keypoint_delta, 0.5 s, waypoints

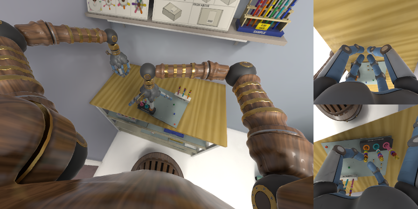R -41 631 417, 0 100 0, -16 0 99, 21, tips 0 -20 163, 146 0 157, 0 20 162, -146 0 158. L -276 591 679, 0 100 0, -18 0 98, 19, tips 0 19 179, 20 0 179, 0 -20 179, -19 0 179. Base. Camera 1618, 0 84 54, 100 0 0

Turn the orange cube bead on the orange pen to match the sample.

R500516500498500509501500491t500505500i500500500m500496500r500500500 L500500500501500496499500505i500500500m500500500r500500500 B500500500
